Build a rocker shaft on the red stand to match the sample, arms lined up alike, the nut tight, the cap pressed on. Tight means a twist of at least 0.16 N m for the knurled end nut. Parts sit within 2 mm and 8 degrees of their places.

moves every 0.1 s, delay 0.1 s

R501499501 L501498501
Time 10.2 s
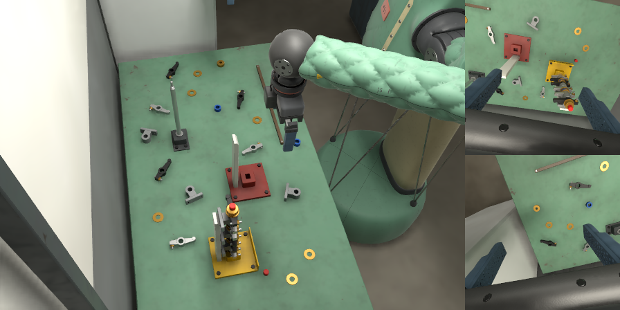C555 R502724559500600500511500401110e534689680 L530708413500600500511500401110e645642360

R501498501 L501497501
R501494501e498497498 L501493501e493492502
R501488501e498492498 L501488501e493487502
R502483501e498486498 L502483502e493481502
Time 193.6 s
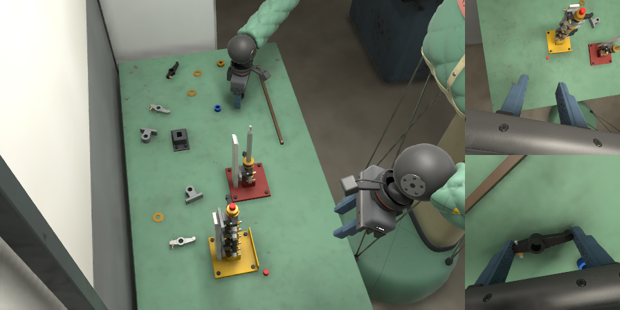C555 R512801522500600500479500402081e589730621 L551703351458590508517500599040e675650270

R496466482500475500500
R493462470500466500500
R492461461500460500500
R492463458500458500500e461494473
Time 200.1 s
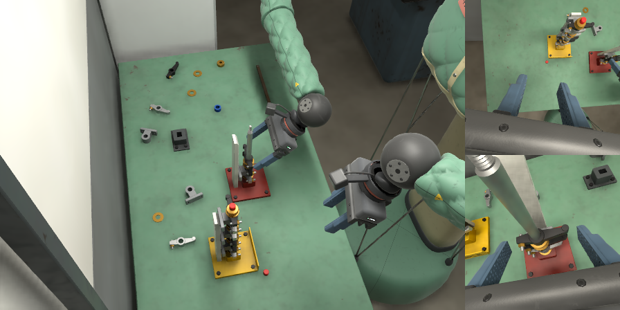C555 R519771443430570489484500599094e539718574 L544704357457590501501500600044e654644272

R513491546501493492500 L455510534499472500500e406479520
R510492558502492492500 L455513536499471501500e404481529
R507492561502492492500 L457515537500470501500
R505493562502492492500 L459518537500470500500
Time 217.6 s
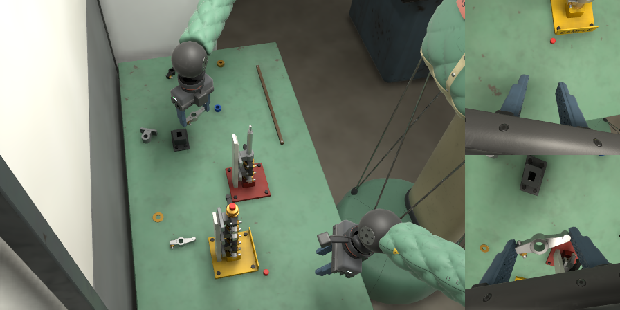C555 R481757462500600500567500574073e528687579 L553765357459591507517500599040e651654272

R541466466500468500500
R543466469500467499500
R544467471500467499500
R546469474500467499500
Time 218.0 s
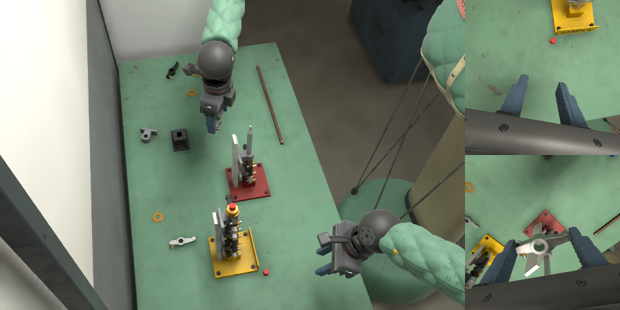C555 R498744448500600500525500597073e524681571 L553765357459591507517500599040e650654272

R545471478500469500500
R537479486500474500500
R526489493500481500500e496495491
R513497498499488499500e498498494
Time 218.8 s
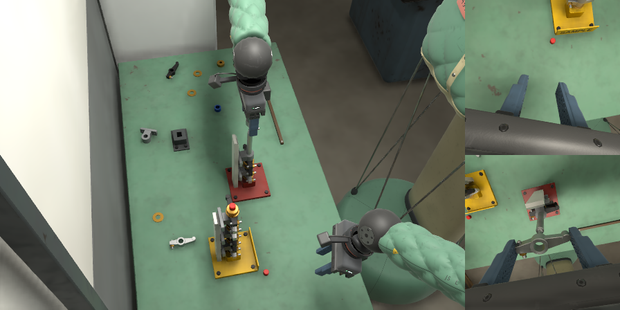C555 R514736440500600500482500598073e521677566 L553765357459591507517500599040e650654272

hold
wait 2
R501499502
hold
R502498502
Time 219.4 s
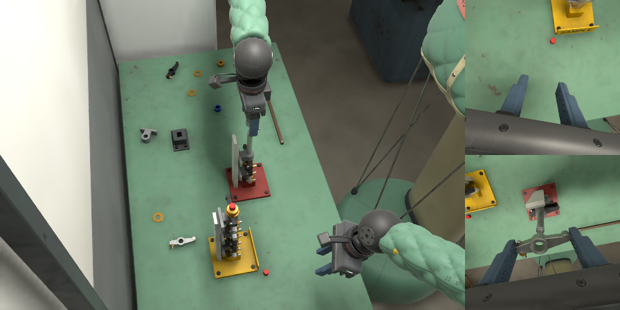C555 R514736440500600500482500598073e522677567 L553765357459591507517500599040e650654272

hold
hold
hold
R500504501500502500500
R500509501500504500500
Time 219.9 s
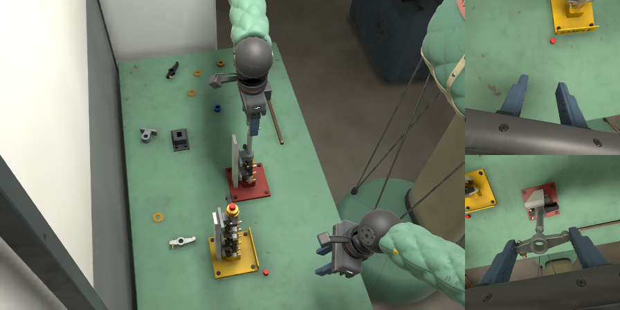C555 R514736440500600500482500598073e522677567 L553765357459591507517500599040e650654272

R501513501
R501513501
R501515502
R501515501
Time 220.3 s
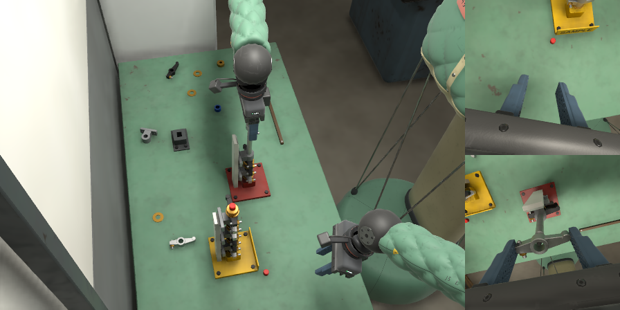C555 R514742440500600500485500599073e522681566 L553765357459591507517500599040e650654272

R501516501
R500516501500500502500
R500513502499500508500
R501508501497500515500
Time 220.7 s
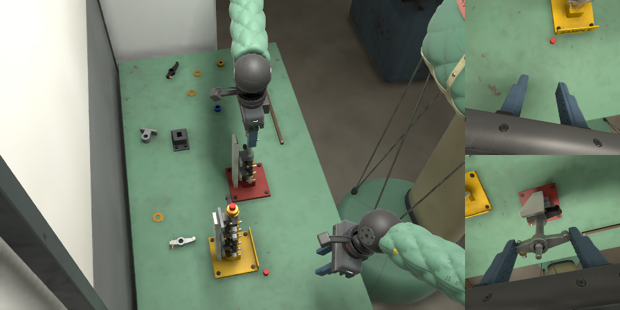C555 R514748440499600500485500599073e523684566 L553765357459591507517500599040e650654272

R501507501496500519500
R500510502497500520500
R500512501497500520500
R499513501497500521500
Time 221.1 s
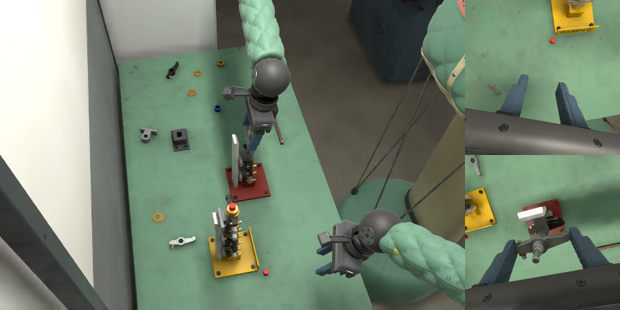C555 R514753440473596496485500599073e524686568 L553765357459591507517500599040e650654272

R499513501497500520500
R500513501497500520500
R501513501497500520500e501513493
R501515501497500521500e501515492
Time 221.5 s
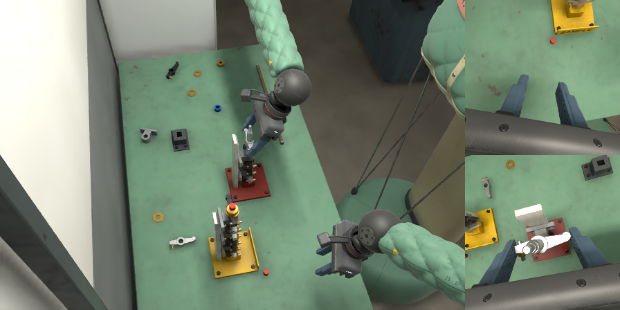C555 R513757440450586493485500599073e525689568 L553765357459591507517500599040e650654272

R501516501497500521500e502518491
R501514501497500518500e503518491
R501510502e502511494
R501507502500500500513
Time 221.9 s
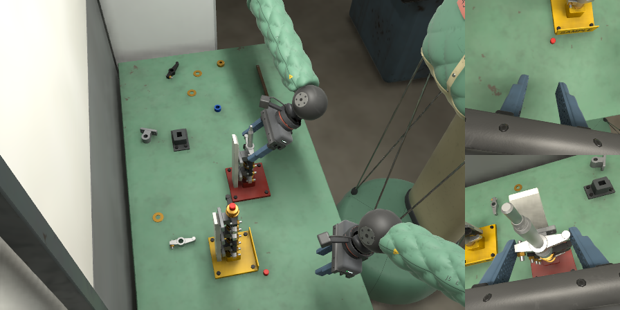C555 R513764440427568489485500599073e526696565 L553765357459591507517500599040e650654272

hold
R500501501500500498500
hold
R501498501
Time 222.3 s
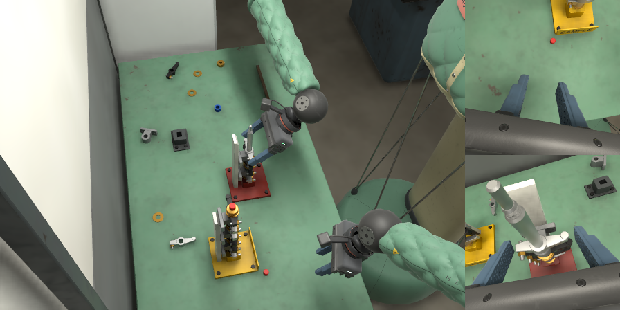C555 R513766440429570489485500599086e526696565 L553765357459591507517500599040e650654272

hold
hold
hold
R508492502
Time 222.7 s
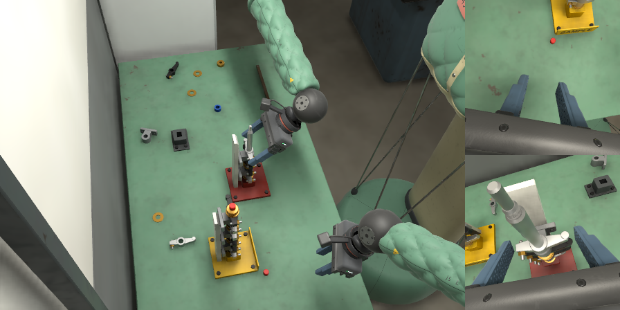C555 R513766440429570489485500599086e526696565 L553765357459591507517500599040e650654272

R515485504
R518484508
R515489514500499500500
R510497530500497500500
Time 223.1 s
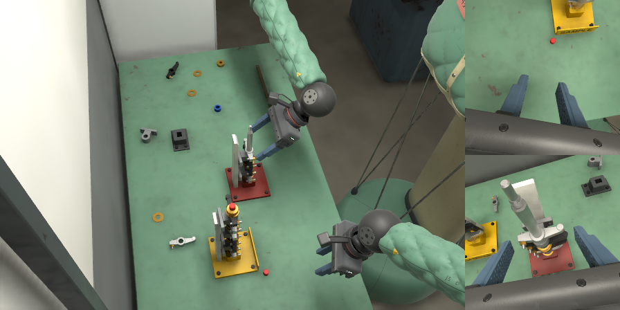C555 R519761442429570489485500599086e526695566 L553765357459591507517500599040e650654272

R505504546500496500462
R497511558500495500500
R489514561500495500500e527483564
R481516560500495500500e529480560
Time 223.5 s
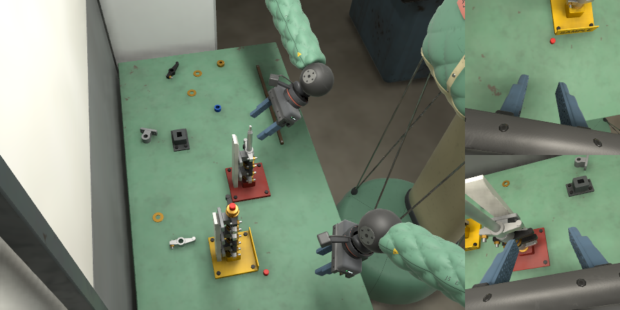C555 R519765464430570484478500598050e536690591 L553765357459591507517500599040e650654272

R475517559500495500500
R471518555500495500500
R468518555500495500500
R466518552500494500500e529485537
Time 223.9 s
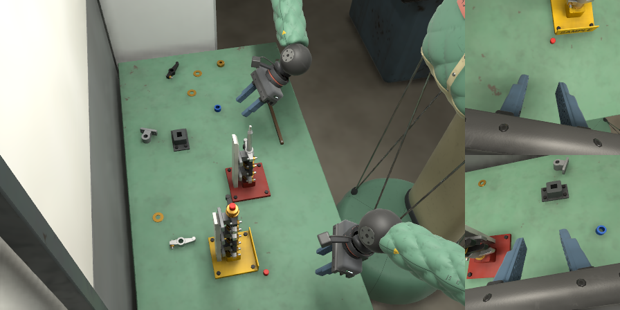C555 R509772485431570480472500596048e547684609 L553765357459591507517500599040e650654272

R464519552500495500500e525485531
R462520550499495500500e520488522
R461521548500495500500
R458522548500495500500
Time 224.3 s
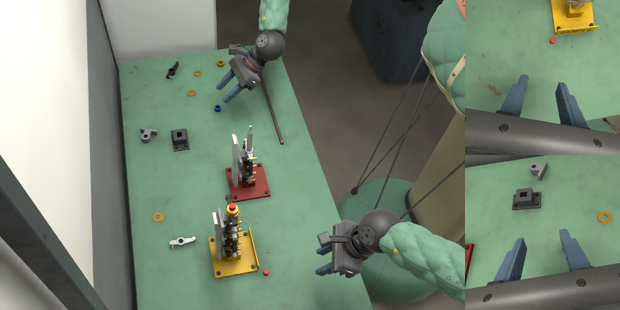C555 R491781508433570474464500593048e560677625 L553765357459591507517500599040e650654272

R458524545500496500500
R459526541500496500500
R462528537500496501500
R471527528
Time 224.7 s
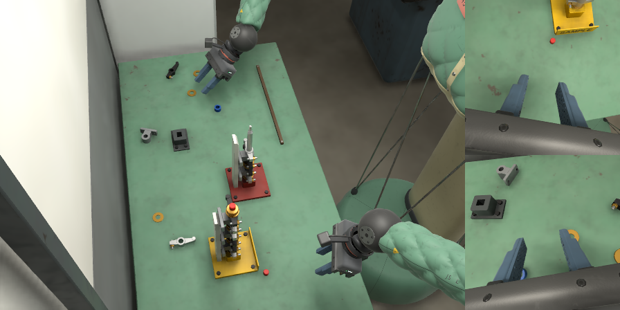C555 R474793526435570470458500591048e563678628 L553765357459591507517500599040e650654272

R480525519500499500500
R490518509
R497511504
R501505501
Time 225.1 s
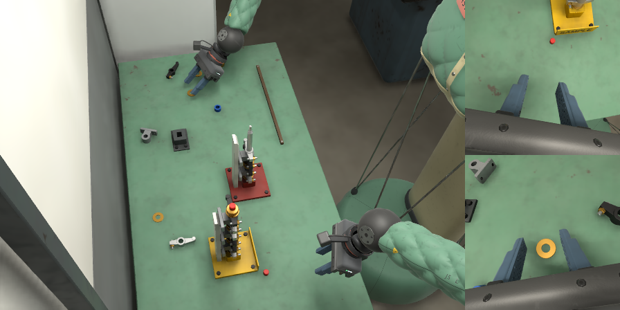C555 R468802531435570469457500590048e562682626 L553765357459591507517500599040e650654272

hold
R501499500
hold
hold
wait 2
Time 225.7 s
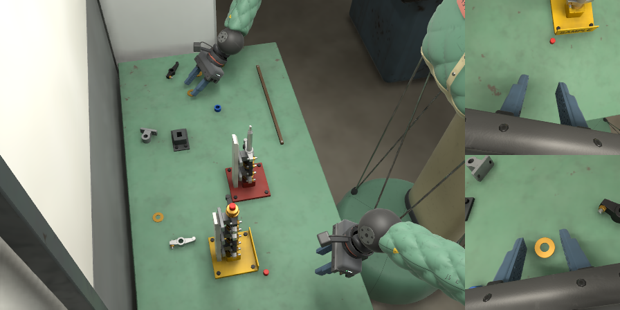C555 R468802531435570469457500590048e562682626 L553765357459591507517500599040e650654272

R501498499
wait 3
R501500500
R501503500
R501504500
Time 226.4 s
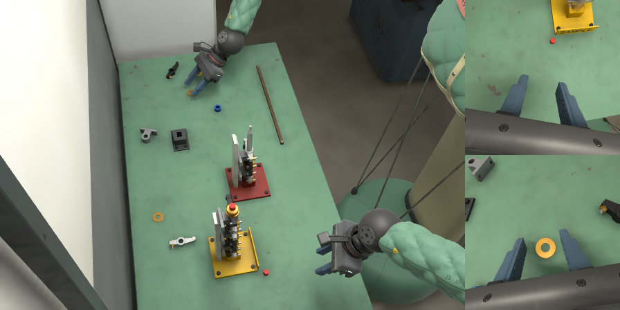C555 R468802531435570469457500590048e562683625 L553765357459591507517500599040e650654272

R501504500
R501504500
R501503500
R501502500
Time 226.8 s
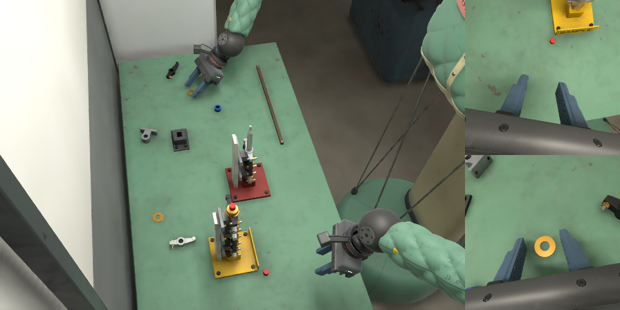C555 R468805531435570469457500590048e562684625 L553765357459591507517500599040e650654272

R501501500
R501501500
R501501500
R501502501
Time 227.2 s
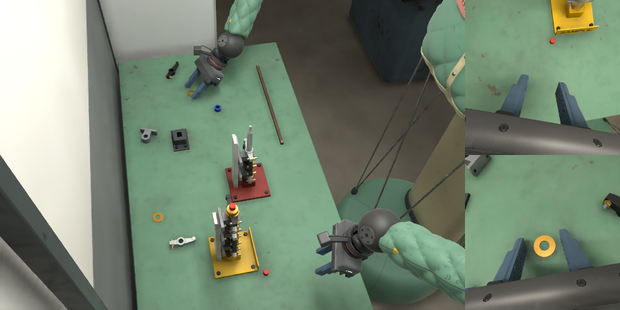C555 R468806531435570469457500590048e562685625 L553765357459591507517500599040e650654272

R501502501
R501498500
hold
hold
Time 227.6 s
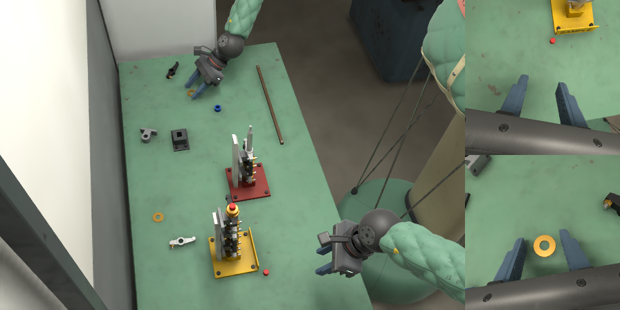C555 R468806531435569469457500590048e562685624 L553765357459591507517500599040e650654272

R501499501
hold
hold
R501499500500500500476
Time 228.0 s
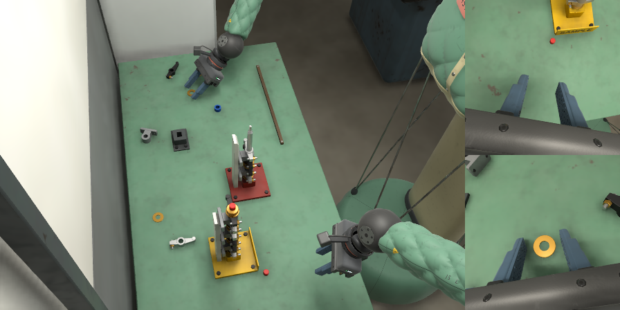C555 R468806531435570469457500590048e562685625 L553765357459591507517500599040e650654272

hold
hold
R501499501
hold
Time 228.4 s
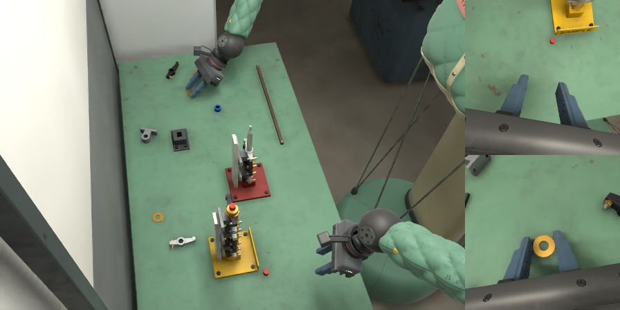C555 R468806531435570469457500590031e562685624 L553765357459591507517500599040e650654272

hold
R501499500500500500493
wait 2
R501490500
R502481500
R502473498
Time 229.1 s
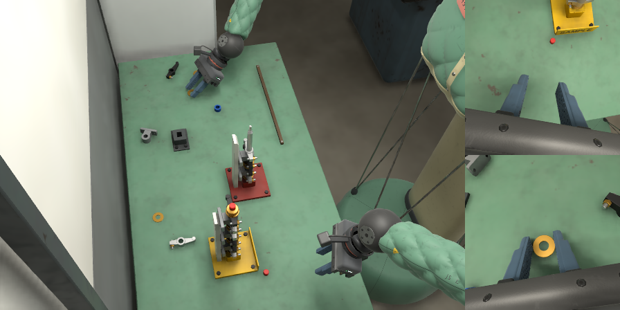C555 R468804531435570470457500590031e562683626 L553765357459591507517500599040e650654272

R503468494
R506460485
R510452475
R514450466
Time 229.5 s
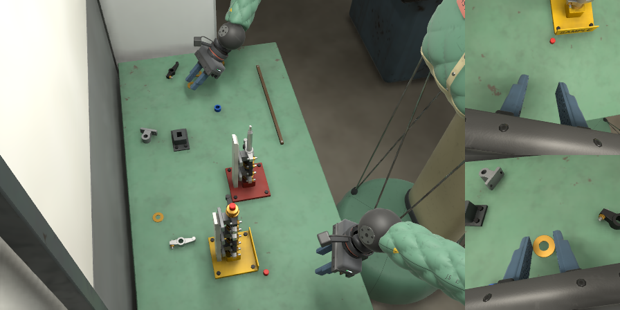C555 R469790527435570469457500590031e562674627 L553765357459591507517500599040e650654272

R517450461
R518453458
R518456457
R520456455e480486483
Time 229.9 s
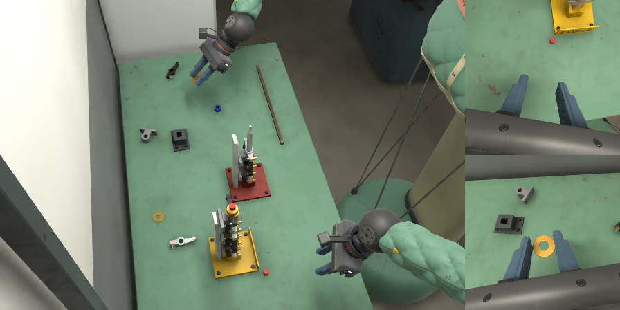C555 R476770510435570469457500590031e558667625 L553765357459591507517500599040e650654272

R521460456e478487480
R523462453e475488476
R524464453
R525465451
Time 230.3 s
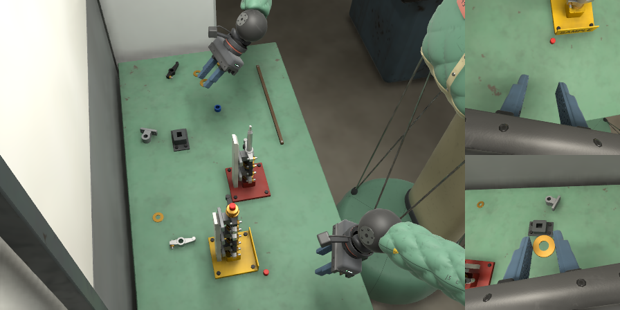C555 R483756494435570470457500590031e552663620 L553765357459591507517500599040e650654272

R525468451
R527470450
R529473449e468494456
R530475448e467493451
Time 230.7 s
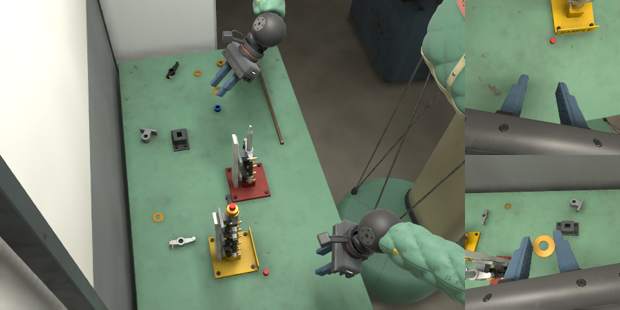C555 R494742473435570470457500590031e541660607 L553765357459591507517500599040e650654272

R530479449
R532484448
R531490453
R526496462
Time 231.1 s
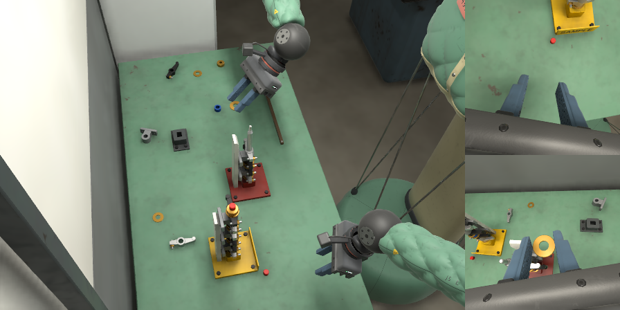C555 R505734451435570470457500591031e528658587 L553765357459591507517500599040e650654272

R517501475
R509503489
R505502497
hold
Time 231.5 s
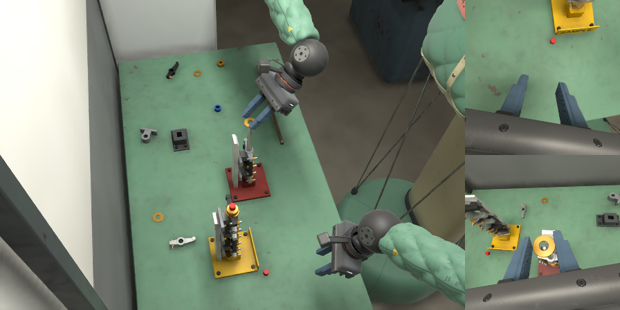C555 R513734438435570470457500590031e522661573 L553765357459591507517500599040e650654272

R501500501
hold
hold
hold
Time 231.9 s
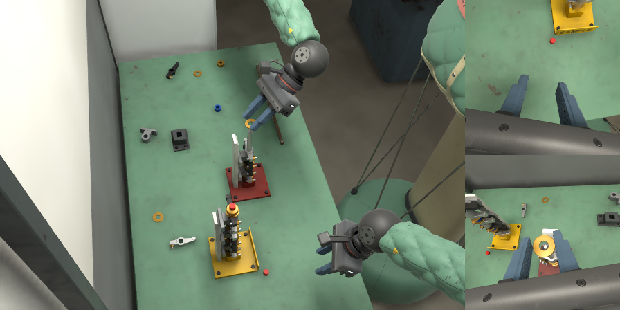C555 R513735438435570469457500590031e522661573 L553765357459591507517500599040e650654272

hold
R501498503
hold
hold
